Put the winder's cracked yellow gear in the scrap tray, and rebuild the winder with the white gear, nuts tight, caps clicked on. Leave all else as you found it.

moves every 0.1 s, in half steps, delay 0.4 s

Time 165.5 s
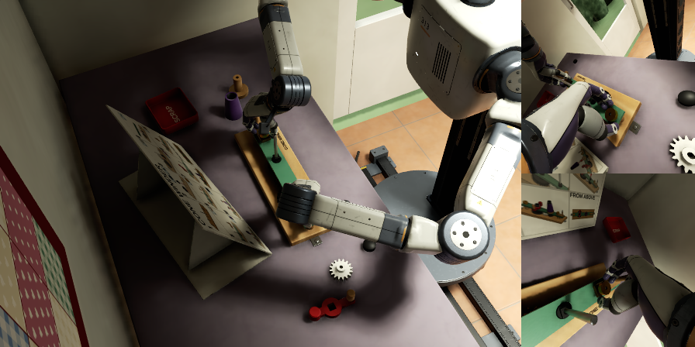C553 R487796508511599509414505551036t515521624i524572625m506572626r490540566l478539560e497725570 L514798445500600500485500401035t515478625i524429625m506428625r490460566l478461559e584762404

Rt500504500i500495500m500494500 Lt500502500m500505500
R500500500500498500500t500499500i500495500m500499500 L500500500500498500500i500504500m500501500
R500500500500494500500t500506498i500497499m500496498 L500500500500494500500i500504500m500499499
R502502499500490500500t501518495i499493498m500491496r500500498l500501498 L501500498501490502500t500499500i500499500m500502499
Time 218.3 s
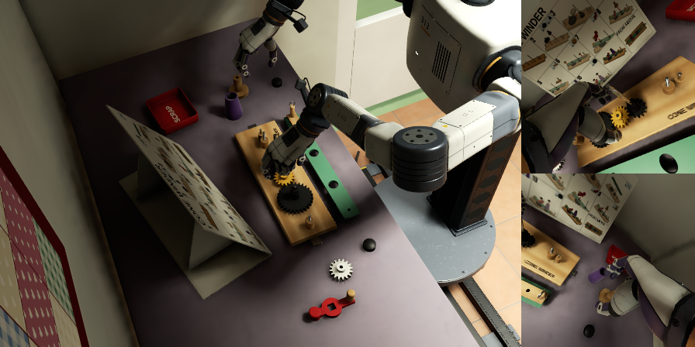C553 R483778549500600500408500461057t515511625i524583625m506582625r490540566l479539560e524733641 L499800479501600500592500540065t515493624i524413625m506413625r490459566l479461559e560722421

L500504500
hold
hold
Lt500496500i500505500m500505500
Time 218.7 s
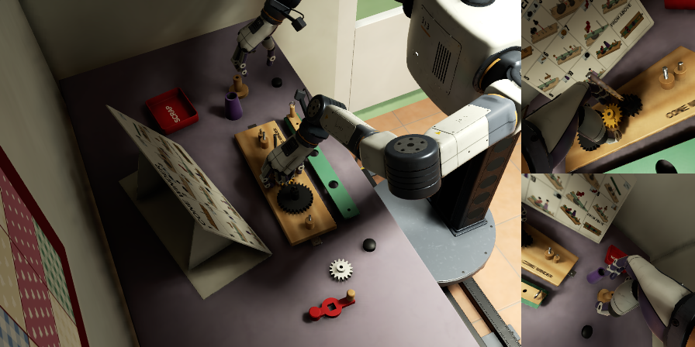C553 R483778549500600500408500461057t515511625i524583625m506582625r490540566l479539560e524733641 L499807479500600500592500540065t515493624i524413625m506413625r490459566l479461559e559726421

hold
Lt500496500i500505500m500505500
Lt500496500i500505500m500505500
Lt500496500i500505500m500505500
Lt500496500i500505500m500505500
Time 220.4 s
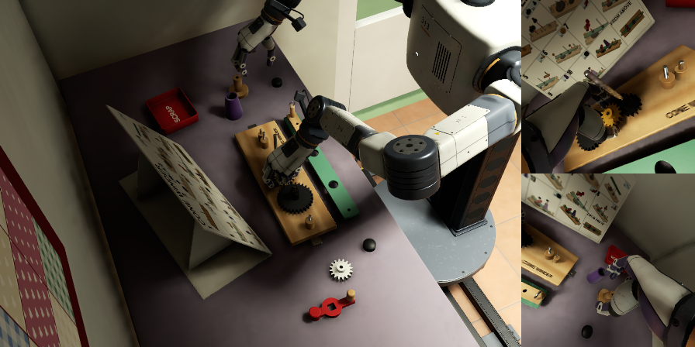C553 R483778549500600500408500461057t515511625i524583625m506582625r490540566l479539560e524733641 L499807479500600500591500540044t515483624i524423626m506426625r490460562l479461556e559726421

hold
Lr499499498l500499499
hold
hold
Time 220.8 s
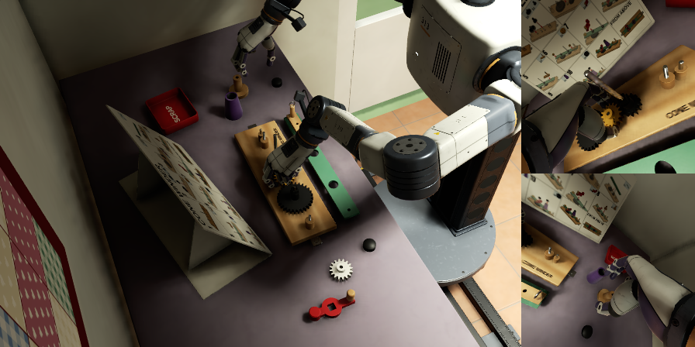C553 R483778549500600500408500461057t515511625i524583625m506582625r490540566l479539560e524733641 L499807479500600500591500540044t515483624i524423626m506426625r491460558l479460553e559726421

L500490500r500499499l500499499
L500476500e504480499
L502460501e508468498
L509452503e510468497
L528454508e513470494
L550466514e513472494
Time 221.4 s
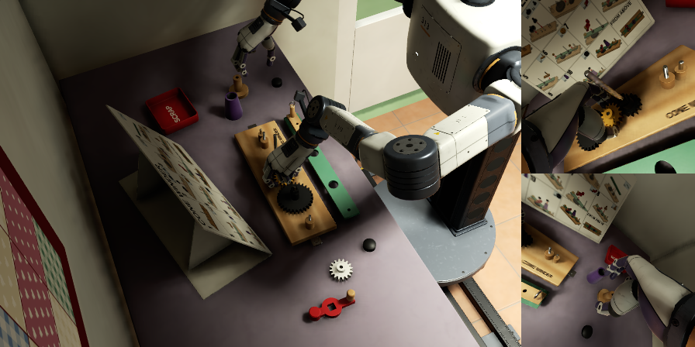C553 R483778549500600500408500461057t515511625i524583625m506582625r490540566l479539560e524733641 L499806479500600500591500540044t515483624i524423626m506426625r490458556l478459551e559724421

L573486522
L590506527
L585526526
L567542521e486522508
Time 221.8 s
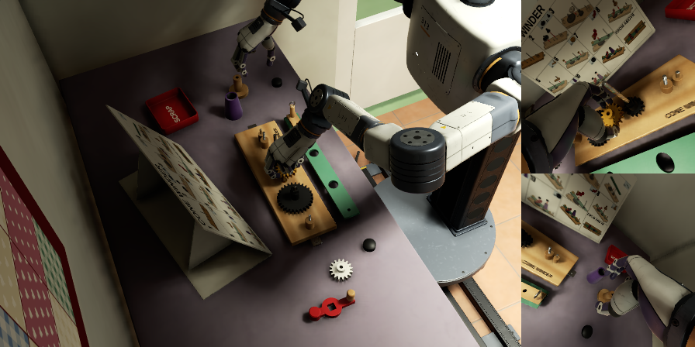C553 R483778549500600500408500461057t515511625i524583625m506582625r490540566l479539560e524733641 L505796481500600500591500540043t515483624i524423626m506426625r490458556l478458551e562718420

L541546512
L519540507
L506528500
hold
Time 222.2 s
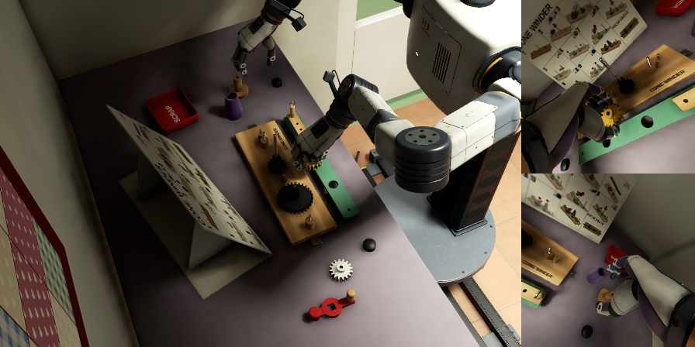C553 R483778549500600500408500461057t515511625i524583625m506582625r490540566l479539560e524733641 L520799485500600500591500540043t515483624i524423626m506426625r490458556l478458551e561720421

hold
hold
hold
Rt500494500i500506500m500506500 Lt502487498i499508499m500506499r500499500
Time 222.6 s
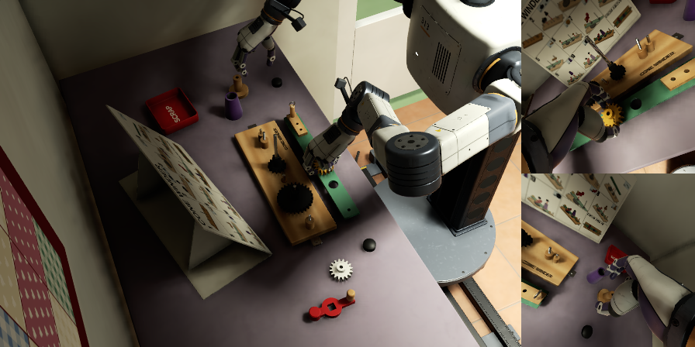C553 R483778549500600500408500461057t515511625i524583625m506582625r490540566l479539560e524733641 L524806487500600500591500540043t515483624i524423626m506426625r490458556l478458551e559724421

Rt500491500i500509500m500509500 Lt501496500i500503500m500502500
Rm500508500 Lt500501500i500499500m500499500r500501500
Lt499503500i500497500m500497500r500501500
Lt500504500i500495500m500495500
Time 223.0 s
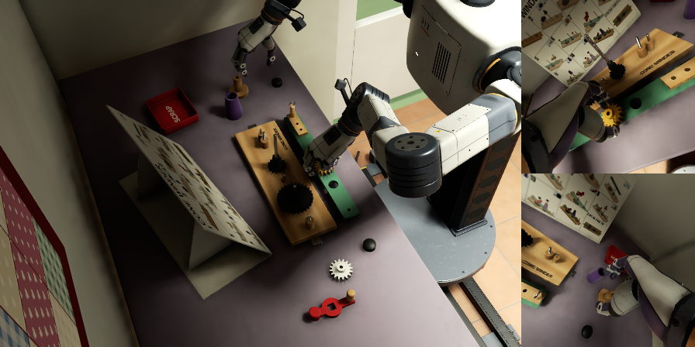C553 R483778549500600500408500461059t515510625i524584626m506584625r490540566l479539560e524733641 L524806486500600500591500540044t515483624i524423626m506426625r490458556l478458551e559724421

Rt500499500 Lt500516499i500484499m500481499r500500503l500502504
Lt500513500i500488500m500484500r500501504l500501503
Lt500508500m500490500r500501507l501502506
hold
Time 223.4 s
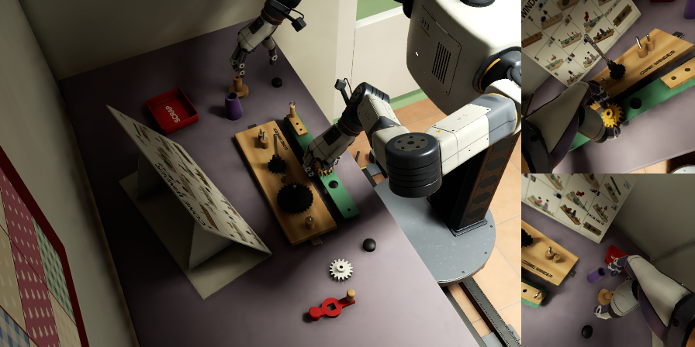C553 R483778549500600500408500461074t515502625i524591626m506591625r490540566l479539560e524733641 L524806486500600500591500540050t515487625i524420626m506423626r490459556l478458551e559724421

Lr500500504l501501504
Lr500500502l500500502
Lr500500502
L500498500l500500501
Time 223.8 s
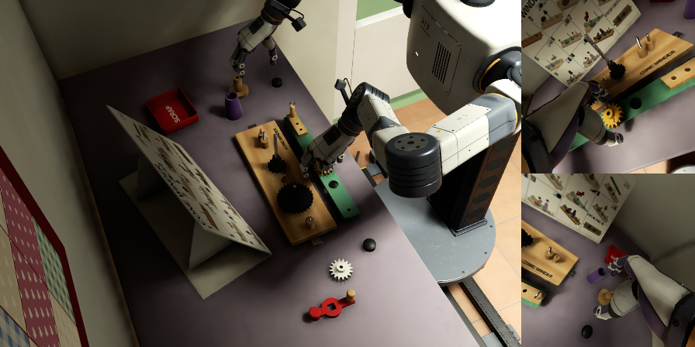C553 R483778549500600500408500461075t515502625i524591626m506591625r490540566l479539560e524733641 L524806486500600500591500540076t515499625i524408626m506408626r490460563l479461557e559724421

L500480500
R503502497 L501458496
R514506479 L501444477500502500500e532456476
R529512458 L504442451
R541520435e451494448 L507454420500504500500
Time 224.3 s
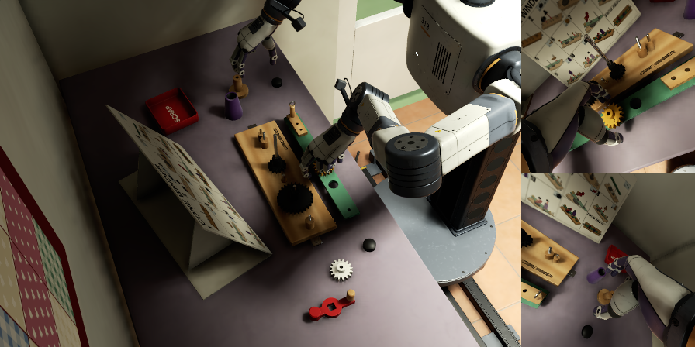C553 R483778549500600500408500461075t515502625i524591626m506591625r490540566l479539560e524733641 L524805486500600500591500540076t515499625i524408626m506408626r490460566l479461559e560723421

R550524422e440496435 L508470397500506500500
R554526415e435496415 L509484386
R555528414500498500500 L509494384500504500500
R552526417 L509502386500506500500
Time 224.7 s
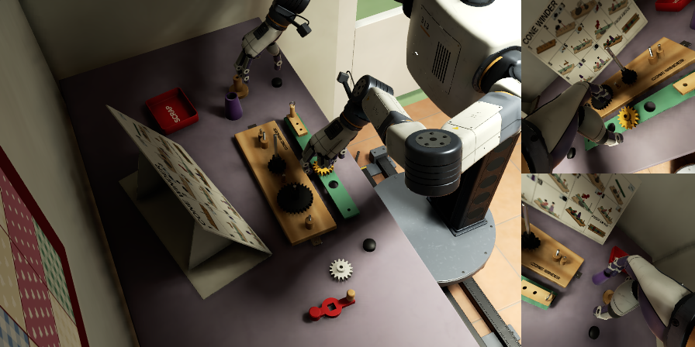C553 R489780541500600500408500461075t515502625i524591626m506591625r490540566l479539560e518733635 L525793477500600500592500539076t515499625i524408626m506408626r490460566l479461559e571715412

R554526417 L509508384500506500500e620520449
R554526417 L509514386500504500500e610522462
R554526417 L509520386500504500500e604536471
R553526419 L510526388500504500500e597548477
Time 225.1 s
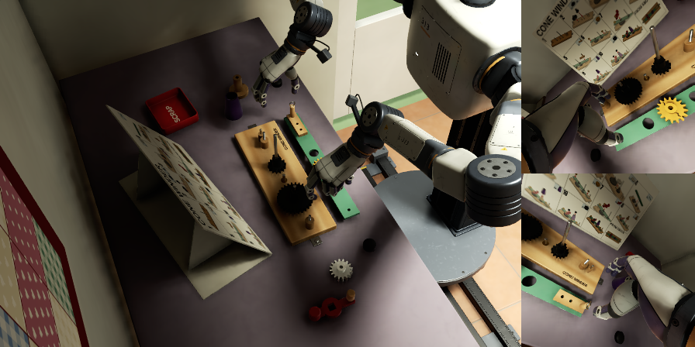C553 R501786522500600500408500460075t515502625i524591626m506591625r490540566l479539560e505733616 L527792450500600500594500535076t515499625i524408626m506408626r490460566l479461559e596717397

R553526419 L509532393500504500500e581542486
R554526417500498500500 L507540414498504501500e553528494
R553526419 L507544439e530524497
R544522432 L503528468e516520499
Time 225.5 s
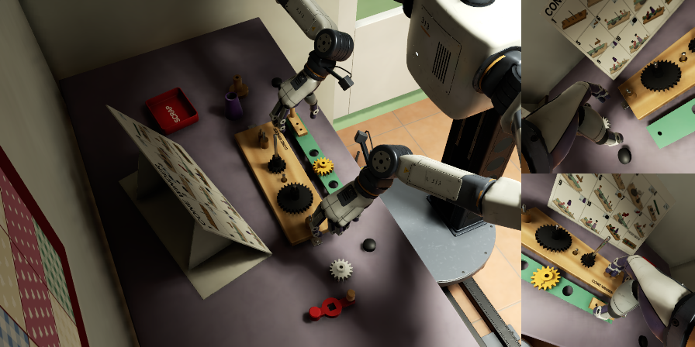C553 R511791506500600500408500460075t515502625i524591626m506591625r490540566l479539560e497736591 L529796429500600500595500532076t515499625i524408626m506408626r490460566l479461559e618724390

R532516448
R519510473
hold
hold
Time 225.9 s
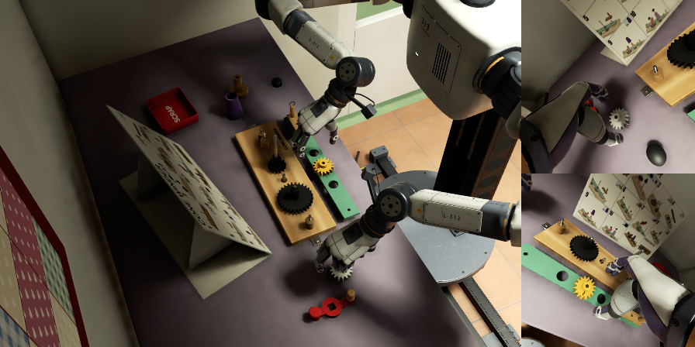C553 R523797489500600500408500460075t515502625i524591626m506591625r490540566l479539560e496740568 L530804415500600500595500530076t515499625i524408626m506408626r490460566l479461559e626729389

hold
R498512501500504500500t500504500i500496500m500495500 L501514502t500496500i500503500m500505500
R499526502500506500500 L501526502e496522499
R499534502500506500500t500504500i500495500m500495500 L499532502i500503500m500505500
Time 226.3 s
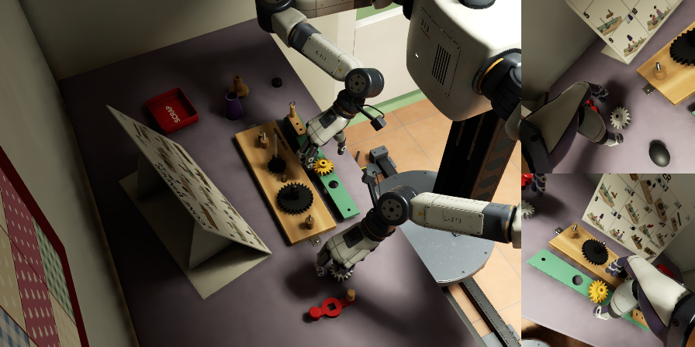C553 R525798487500600500408500460075t515502625i524591626m506591625r490540566l479539560e497742563 L530803416500600500595500530076t515499625i524408626m506408626r490460566l479461559e626729389

R499532502500504500500t500504500i500495500m500495500 L501532502t500496500i500503500m500505500
R499524502500502500500t500504500i500495500m500495500 L501524502i500503500m500505500
R501518502t500504500i500495500m500495500 L500520500t500496500i500503500m500505500
R500510500t500504500i500495500m500495500 L500510500t500496500i500503500m500505500
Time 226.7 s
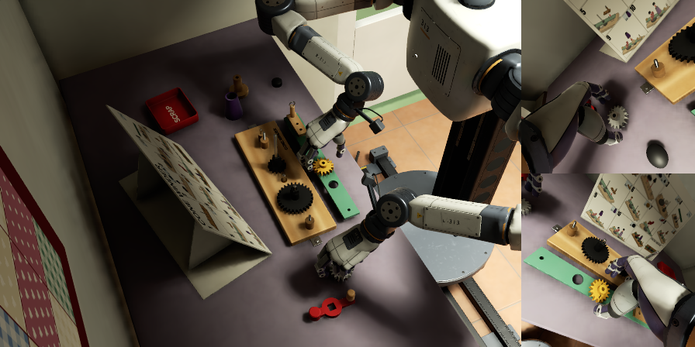C553 R524803487500600500407500463066t515506625i524586625m506586625r490540566l479539560e497746562 L530808416500600500595500530068t515495625i524411626m506413626r490460566l479461559e625732389

Rt500504500i500495500m500495500 Li500504500m500506500
Rt500504500i500495500m500495500 Lt500496500i500504500m500506500
Rt500504500i500495500m500495500 L500500500t500496500i500504500m500506500
Rt500504500i500495500m500495500 Lt500496500i500505500m500506500
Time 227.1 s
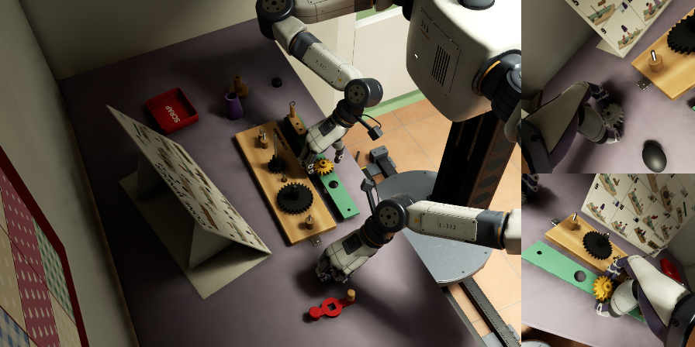C553 R524806487500600500407500464056t515510625i524581625m506580625r490540566l479539560e498748562 L530812416500600500595500530059t515491625i524414626m506419626r490460566l479461559e624734389

Rt500499500i500499500m500495500 Lt500496500i500505500m500506500
Rt500504500i500498500m500499500 Lt500501500i500506500m500501500
Rt501512499i499495499m500498499r500500498l500500498 Li500506499m500500499
Rt501519497i499492498m500496498r500500497l501500497 Li500506500
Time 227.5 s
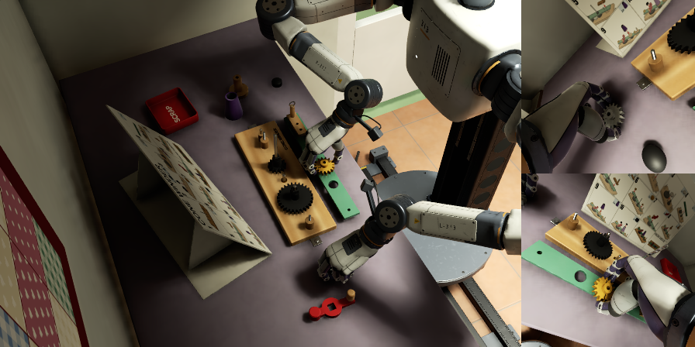C553 R524806487500600500407500464048t515513625i524576626m506575625r490540566l479539560e498748562 L530812416500600500595500530049t515487625i524420626m506426626r490460566l479461559e624734389

Rt501518497i499491498m500494498 Lt500494500i499502500m500504499
R500496500t501518497i499488498m500491498r500500497l501501497 L500496500t501486498i499503499m500507498r500500498l500499498
R500490500r500500497 L500490500t501479497i499507498m500509498r500500497l501500497
R500484500r500500497l500500498e499482498 L500484500l501500497
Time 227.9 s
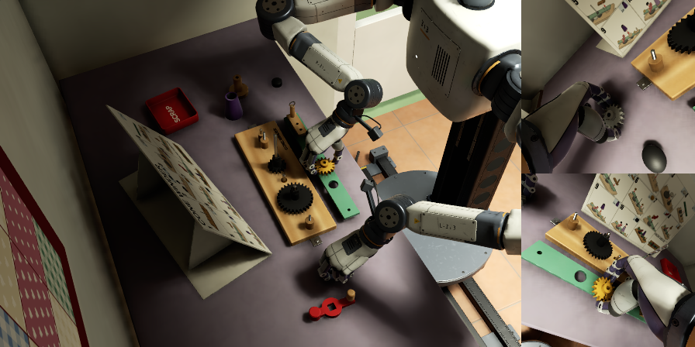C553 R524806487500600500407500464045t515515624i524576625m506573625r490540564l479539558e498748562 L530812416500600500595500530048t515489625i524426625m506427625r490460566l479461559e624734389

R500480500m500493498r500500497l500500498e499480498 L500480500i499510498m500510497r500500497l501500498
R502482499 L500480500r500500497l500500498
R502486501t502518497r500501497l500501498 L500486500l500500498
R500490500 L500492500i499509499r500500497l500500498
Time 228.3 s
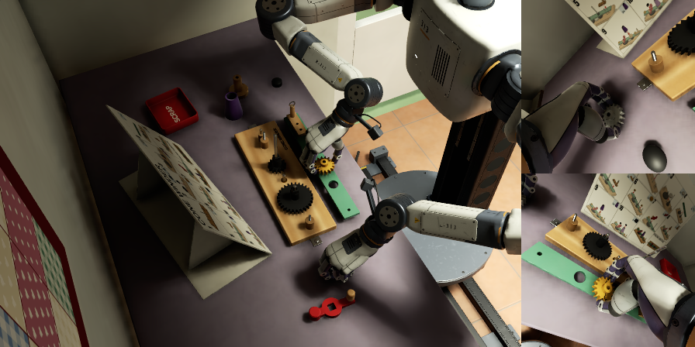C553 R524804487500600500407500464043t515515624i524575625m506572625r490540560l479540555e497746562 L530809416500600500595500530044t515485624i524425625m506428625r490460563l479461557e624733389

L500496500
Rr499501499l500501499 Lr500499497l500499498
hold
R499496502
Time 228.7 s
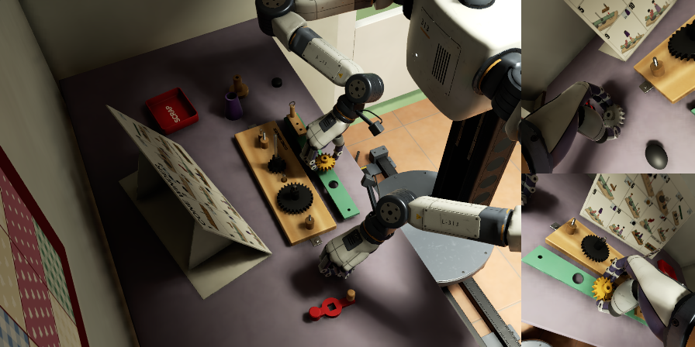C553 R524801487500600500407500464043t515515624i524575625m507572625r491541557l479541553e497744562 L530807416500600500595500530043t515486624i524426625m506429625r490460560l479461554e625732389

R492474509500502500500r500501499l500501499 Lr499499499l500499499
R481452520500504500500 L499496502
R458442540500508500500 L495476512
R436446557500512500500 L487454527500498500500r500499499l500499499
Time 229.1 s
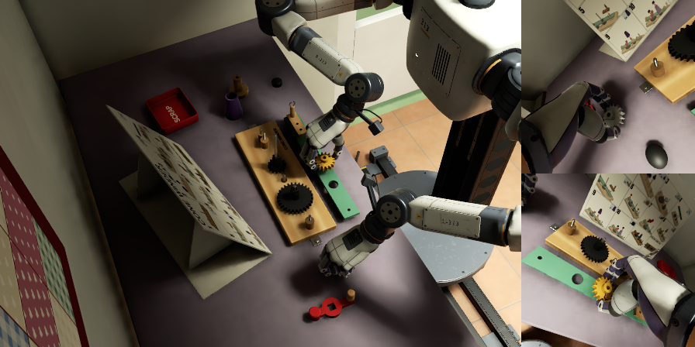C553 R524801487500600500407500464043t515515624i524575625m507572625r490542557l478541552e497744562 L530807416500600500595500530043t515486624i524426625m506429625r491459557l479460552e625732389

R422456568500516500500 L472444552
R415466570500518500500e502474602 L461446577500496500500
R410476567500516500500e509476598 L455454591500494500500
R409482565500516500500 L451464594500494500500
